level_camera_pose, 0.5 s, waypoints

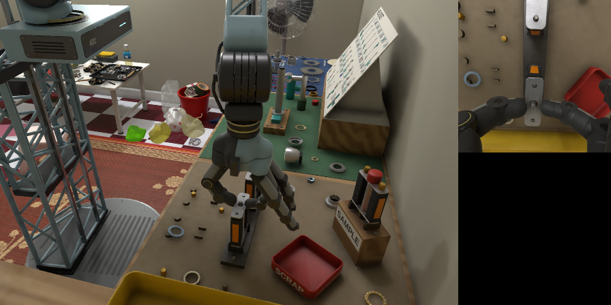R 27 479 547, 0 100 1, 96 0 -27, 16, tips 0 -22 158, 30 100 173, 0 17 160, -30 111 168. Base. Camera 1359, 0 54 84, 100 0 0
R507620387500600501596500473016t500500500i500500500m500500500r500500500 B500500500

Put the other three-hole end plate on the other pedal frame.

R507621387500600500596500473021t500499500i500505497m500503500r500503498
